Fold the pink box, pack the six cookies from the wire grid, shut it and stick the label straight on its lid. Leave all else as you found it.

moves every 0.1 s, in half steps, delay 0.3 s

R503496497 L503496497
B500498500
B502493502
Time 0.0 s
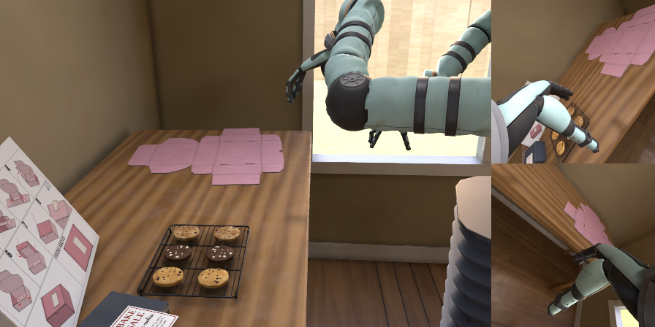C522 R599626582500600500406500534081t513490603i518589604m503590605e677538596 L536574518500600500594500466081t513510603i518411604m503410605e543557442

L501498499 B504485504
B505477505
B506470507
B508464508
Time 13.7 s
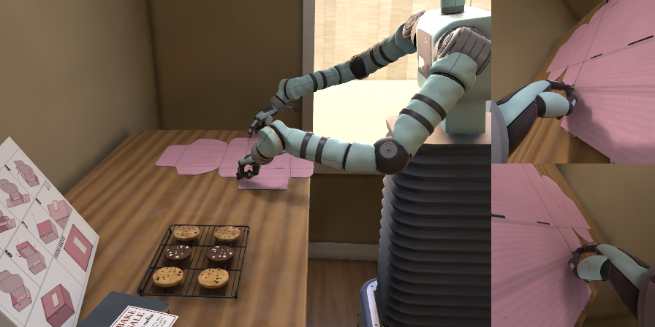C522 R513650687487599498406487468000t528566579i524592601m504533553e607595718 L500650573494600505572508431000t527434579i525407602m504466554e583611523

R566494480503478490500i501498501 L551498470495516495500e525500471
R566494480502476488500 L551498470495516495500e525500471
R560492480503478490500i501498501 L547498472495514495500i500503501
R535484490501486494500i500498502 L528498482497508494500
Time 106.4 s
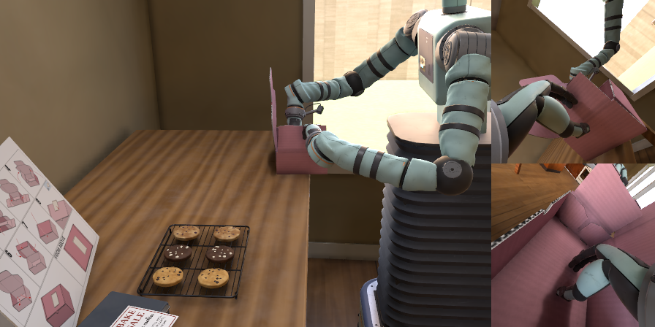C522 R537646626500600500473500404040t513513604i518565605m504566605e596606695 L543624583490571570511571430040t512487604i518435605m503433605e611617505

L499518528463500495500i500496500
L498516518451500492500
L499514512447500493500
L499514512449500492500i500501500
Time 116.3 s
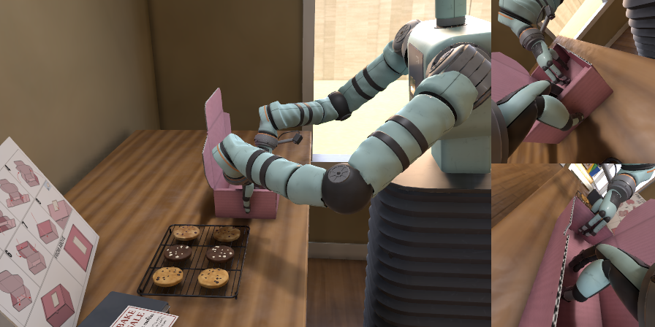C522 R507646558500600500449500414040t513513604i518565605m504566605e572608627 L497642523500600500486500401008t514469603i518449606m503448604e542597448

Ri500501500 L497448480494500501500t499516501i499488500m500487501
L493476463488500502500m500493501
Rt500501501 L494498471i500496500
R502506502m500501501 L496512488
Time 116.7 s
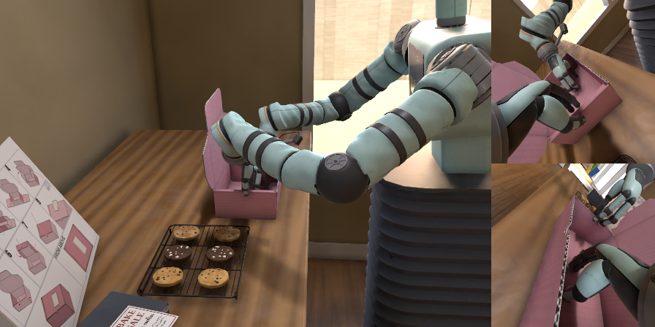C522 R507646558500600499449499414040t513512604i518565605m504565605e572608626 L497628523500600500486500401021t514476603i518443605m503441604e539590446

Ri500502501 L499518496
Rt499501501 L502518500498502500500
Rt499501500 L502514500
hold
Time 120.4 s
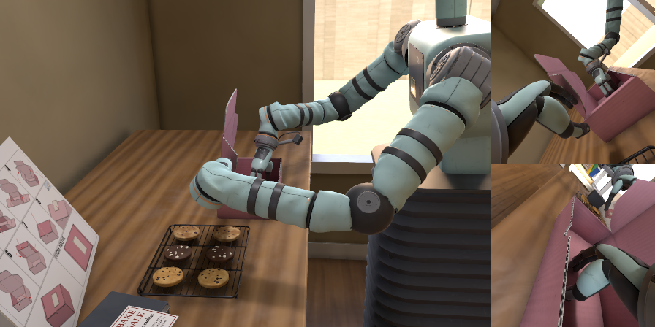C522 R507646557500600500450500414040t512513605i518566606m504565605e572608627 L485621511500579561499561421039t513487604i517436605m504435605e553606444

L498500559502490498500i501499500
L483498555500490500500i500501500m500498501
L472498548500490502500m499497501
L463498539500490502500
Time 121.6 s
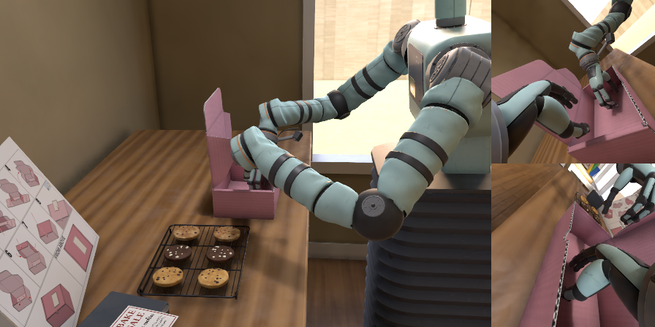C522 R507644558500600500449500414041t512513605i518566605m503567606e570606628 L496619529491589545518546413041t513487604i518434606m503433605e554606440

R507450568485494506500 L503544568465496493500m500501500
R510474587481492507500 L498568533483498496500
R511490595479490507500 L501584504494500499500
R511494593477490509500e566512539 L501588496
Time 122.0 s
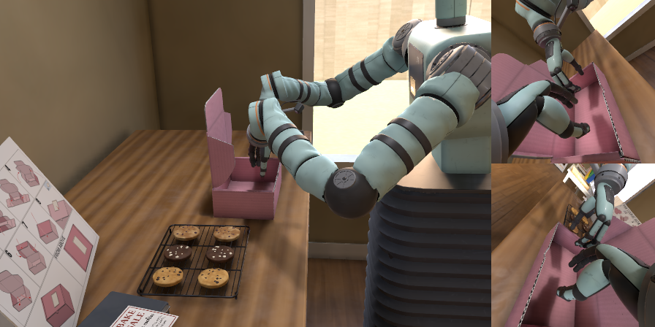C522 R508623562498600497451497413040t513513605i518566605m503566606e569599635 L506622538498600507524507403041t513487604i518434606m504434605e542597449

R507496592477490509500e558514528 L499574496
R499496595479490509500e543508520 L500552498
R480496590479490509500 L500530498
R457494581477490509500 L502512498
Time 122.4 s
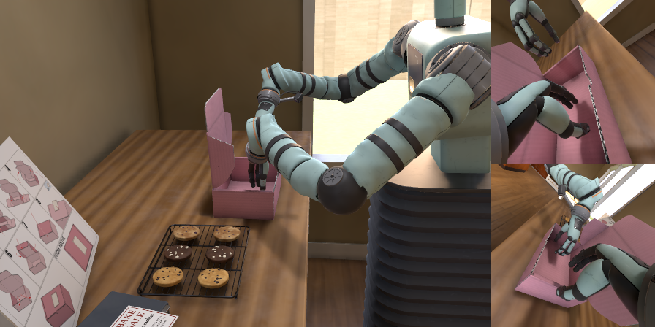C522 R510620582493598481458480411040t513513605i518566605m503566606e582599646 L505640542500600498525498403040t513487604i518434606m504434605e543602456

R434496564477492509500 Li500499500
R418498548479492509500
R411502530479492509500
R411504512481492509500 Li500498500
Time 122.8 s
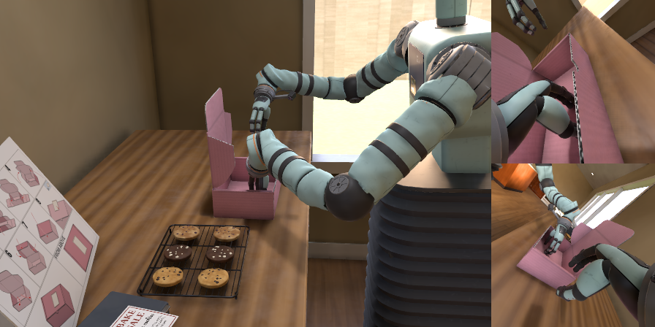C522 R506618601488592464467462414040t513513605i518566605m503566606e586600648 L505646543500600500525500403040t513487604i518435605m504434605e546606457

R425504500485494506500
R461502495
R491498495500500502500
R502498498 Lt500500501i500498501m499499501
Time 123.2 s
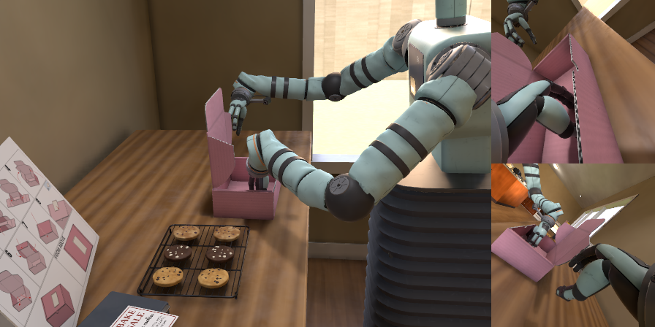C522 R487619609485584447476445420040t513513605i518566605m503566606e567594638 L505647543500600500525500403040t513487604i518435605m504435605e546606457

L502508498i500498501
R500500488
R501506462496496501500
R511510446494494501500 Li500497501
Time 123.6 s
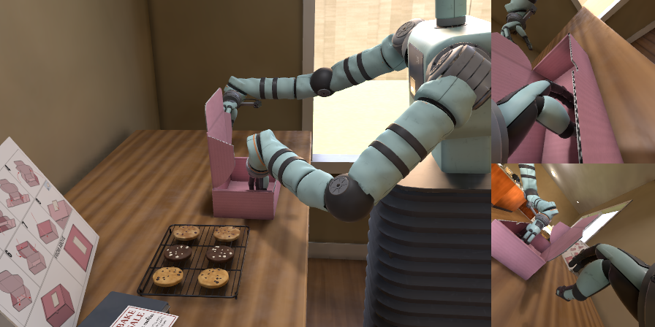C522 R482619608484581444478442422040t513513605i518566605m503566606e561590633 L505647543500600500525500403040t513487604i518435605m504434605e546606457

R532506455496496501500
R553502473496498503500
R562498479 Li500496500
R561498475498504500500i500500501
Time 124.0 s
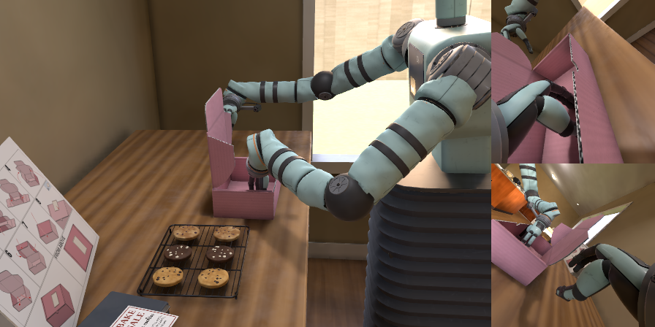C522 R483621601485580442480440422040t513513605i518566605m503566606e562593631 L505646543500600500525500403039t513487605i518435605m503435605e545606457

R554498468500508498500i500501501 Lt500501499m500499500
R545498459500508498500
R533498449498510500500
R516498443498510500500i501502500 Li500495500m501499501
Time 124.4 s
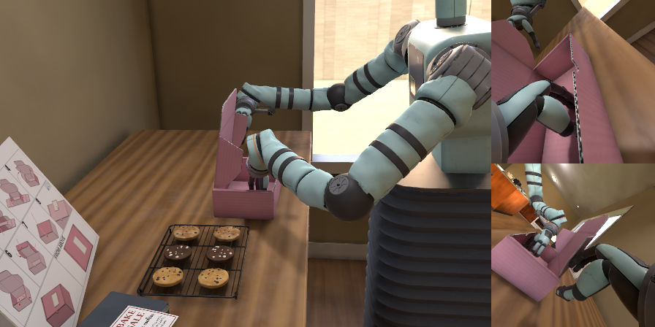C522 R495621596484579441480439423040t513513605i517565605m503566606e576604637 L505646543500600500525500403039t513487605i518435605m503435605e545606457

R500498443498510500500
R484500446500510500500
R473500451500510500500m500501500
R462498461500510500500
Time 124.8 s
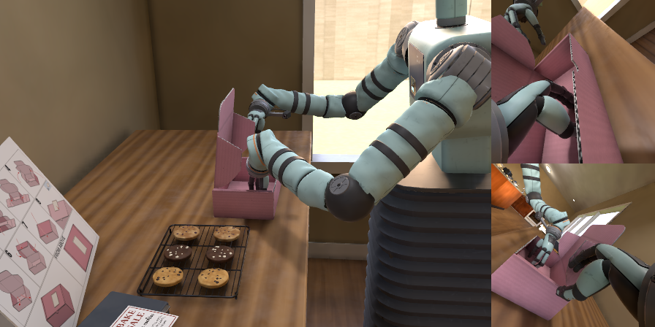C522 R502621586479579443473439425039t513513605i518565606m503565606e585611637 L505647543500600500525500403040t513487604i518435605m503434605e546606457

R456498472500510500500 Lt500499501
R473498483500508500500m500502500 Li500496501m500499501
R518494496504506499500
R553490507i500499500m500503500
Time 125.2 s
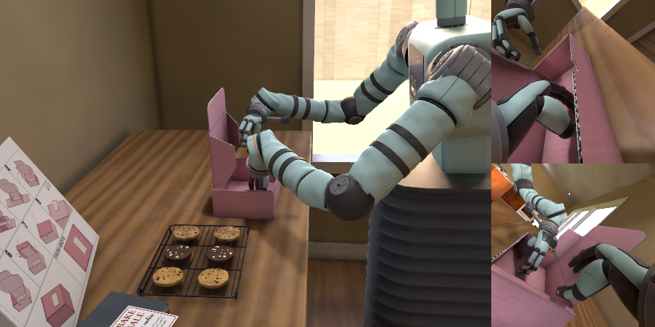C522 R496621576475579444467439428039t513513605i518566606m503564605e582613631 L505647543499600500525500403041t513487604i518434605m504434605e546606457

R565488519504500499500 Lt499500500i500498500
R561486532506500497500 L502494498500500500500
R554482543509500495500 L502460498504504499500
R548476556517502490500m500499500 L502422500508506501500i500501500
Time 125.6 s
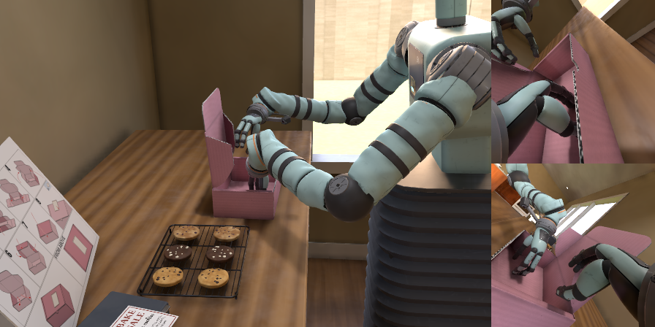C522 R496621574473580447464440428040t513513605i518566606m503565605e585614632 L505646542500600500525500403041t513487605i518433605m504434605e545606457

R540468571528508484500 L502406498510506503500i500503500m500501500
R530468569532510481500 L503410490512506502500e487472480
R515480538521506489500 L500418472514506502500e498476468
L497434448512506502500e508478453
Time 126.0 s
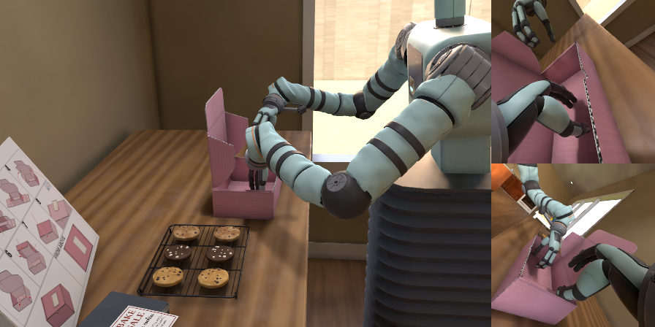C522 R510617584475585454460448424040t513513605i518565606m503567605e595610643 L505638543499600503523503403042t512487605i518431605m504433606e544603455

L496454428512506500500e520484441
R502498498 L496468414512506500500e531488433
L498472409512506500500e537488434
L498472411510506501500
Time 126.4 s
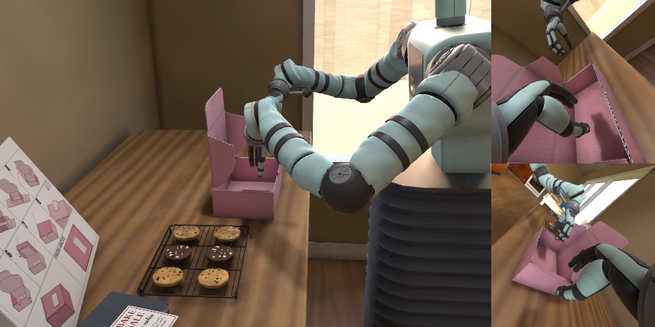C522 R514614594480593469453463420040t513513605i518565606m503566605e596601652 L505622539497599511519511402040t512487605i518434605m504434606e543597447

L498472411510506503500
L498478426510506503500
L498488460
hold
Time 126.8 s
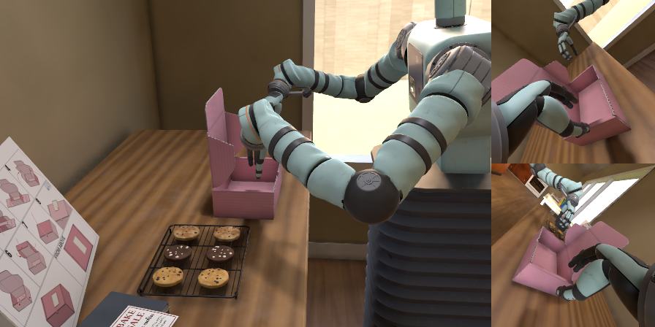C522 R513614594481593469453463420040t513513605i518565606m503566605e596601652 L503615521497598520514520403040t512487605i518434605m504434606e551594432

hold
hold
L479522479491480495500t500504500i500496500m500496500
L454544460483458492500t500510500i500491500m500491500
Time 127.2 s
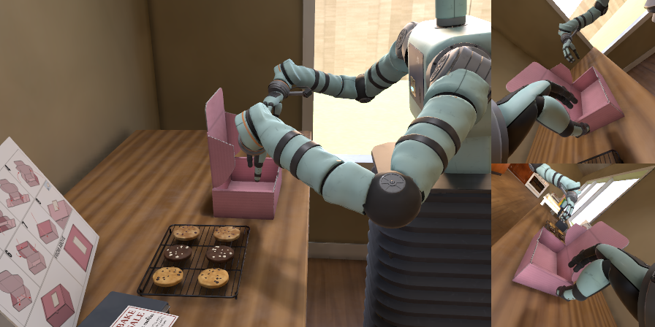C522 R514614594481593469453463420040t513513605i518565606m503566605e596601652 L503612509496597526511526404040t512487605i518434605m504434606e555592426

L452548456481450491500t500515500i500486500m500486500
L456542462479450493500t500515500i500486500m500486500
L459540467479450493500m500490499e493502507
L464544471481452493500m500495499
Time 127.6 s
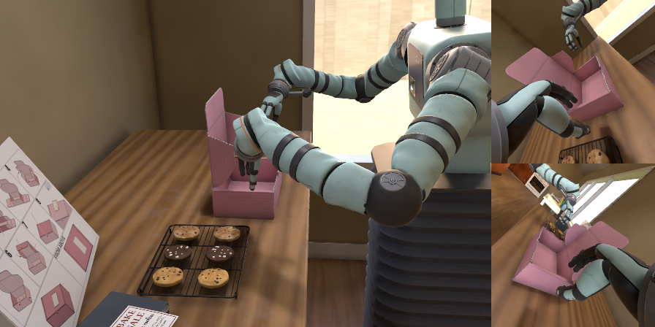C522 R514614594481593469453463420040t513513605i518565606m503566605e596601652 L498617504497598519526519405047t512490605i518431606m504430606e556591425

L473558478485466496500
L484566484492482499500
L493544491
hold
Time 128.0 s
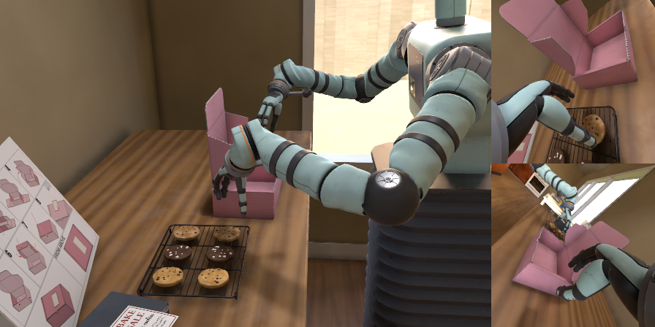C522 R513614594481593469453463420040t513513605i518565606m503566605e596601652 L489626497499600505556505417075t512505605i518417606m504417606e555591426

hold
hold
hold
L502498500
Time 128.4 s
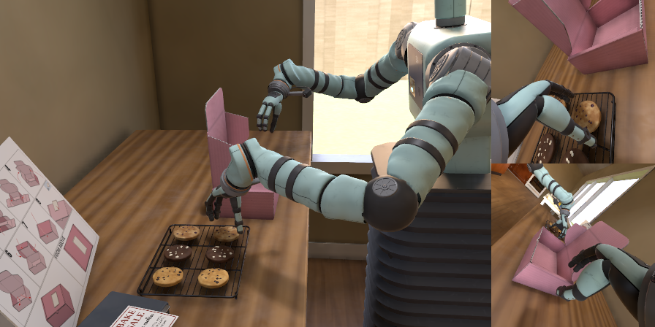C522 R513614594481593469453463420040t513513605i518565606m503566605e596601652 L486637494500600500566500424076t512505605i518417606m504416605e555595428

L502500500t501499500i500502500m500503500
L504514501t501497500i500504500m500505500
L504528501t500497500i500504500m500505500
L504526499t500497500i500504500m500505500
L502514500500498500500t500497500i500504500m500505500
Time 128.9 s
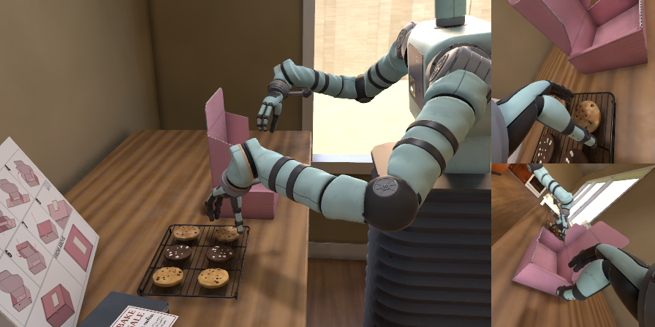C522 R513614594481593469453463420040t513513605i518565606m503566605e596601652 L486637494500600500566500424076t512505605i518417606m504416605e555595428

L502506500i500504500m500505500
Lt500497500i500504500m500505500
Li500504500m500505500
L502496500t500498500i500504500m500505500
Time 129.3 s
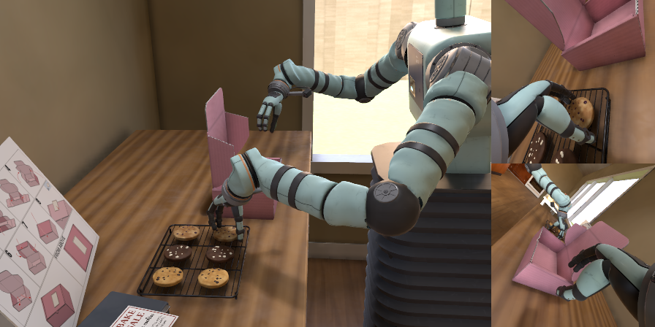C522 R513614594481593469453463420040t513513605i518565606m503566605e596601652 L486642494500600500566500425065t513501605i518422606m504423605e557598429

Lt500498500i500504500m500505500
Li500504500m500505500
Lt500502500i500504500m500499500
Li500505500m500499500
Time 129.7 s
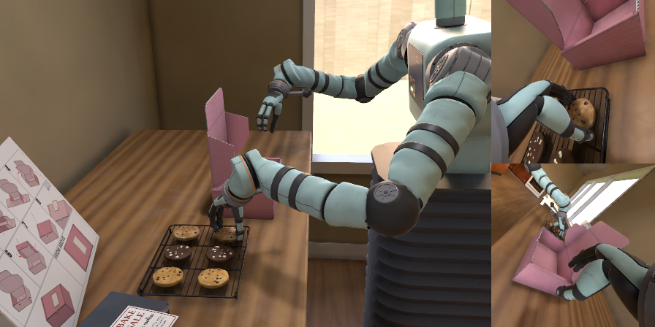C522 R514614594481593469453463420040t513513605i518565606m503566605e596601652 L486643494500600500566500425057t513498605i518427606m504429605e557598430

Lt500499500i500501500m500501500
Lt500492500i500502499m500504499
Lt500485500i500505499m500505499
Lt500485500i500507499m500505499
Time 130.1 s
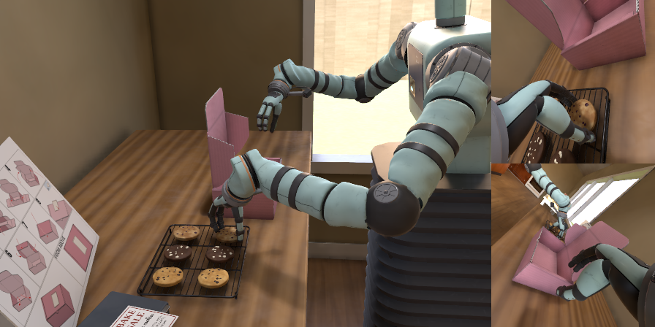C522 R513614594481593469453463420040t513513605i518565606m503566605e596601652 L486643494500600500566500425057t513500605i518432606m504430605e557598430

L502496500i500509500m500506500
Lm500506499
Lt501486500
L502496498m500506499
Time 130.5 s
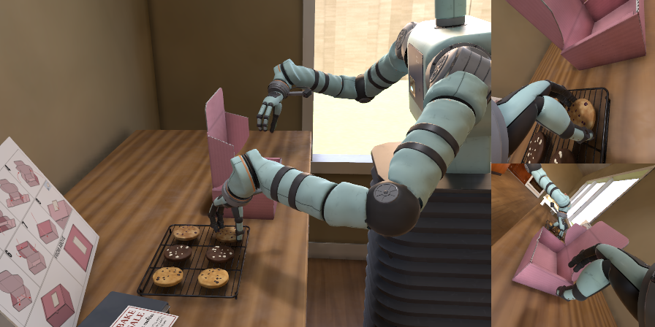C522 R513614594481593469453463420040t513513605i518565606m503566605e596601652 L486643494500600500566500425053t513497605i518431605m504431605e557598430

hold
hold
L506462501
L515428506
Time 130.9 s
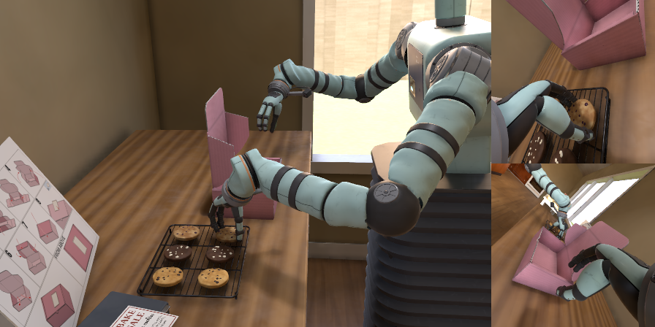C522 R513614594481593469453463420040t513513605i518565606m503566605e596601652 L486642494500600500566500425053t513497605i518432606m503432605e557598429

R502496500 L541426521500504500500
L570436537
L584448553500506498500
L582460569500506498500e489504512
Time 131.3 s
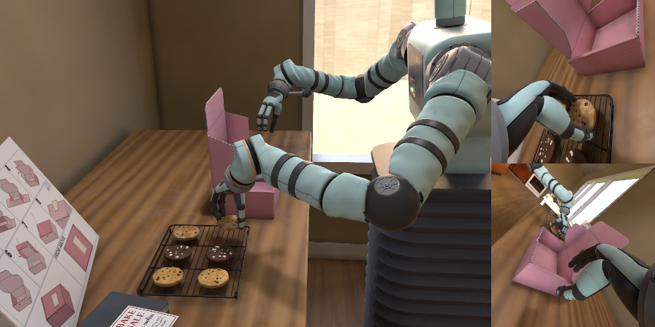C522 R513614594481593469453463420040t513513605i518565606m503566605e596601652 L487635495500600500566500425053t513497605i518432606m503432605e556594427

L559476591
L533488610
L521494620
L517494621
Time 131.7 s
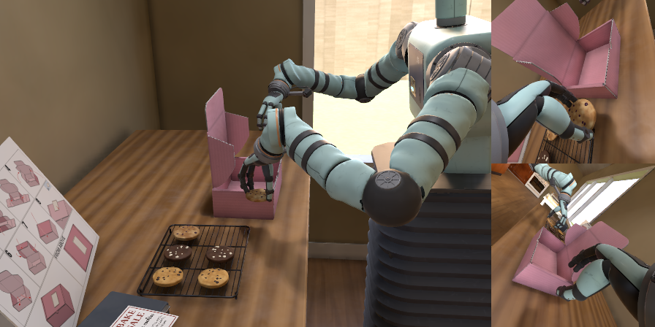C522 R514614594481593469453463420040t513513605i518565606m503566605e596601652 L504624506500600499563500423053t513497605i518432606m503432605e555591426

L516494619e458522605
L514496617e466520608
L507506612
L496522602
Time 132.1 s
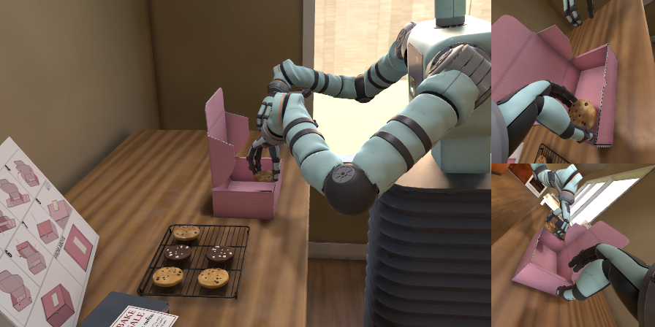C522 R513614594481593469453463420040t513513605i518565606m503566605e596601652 L509623531501600499563499422053t513497605i518432606m503432605e544596444

L475546570
L461566538
L466568515
L478562503
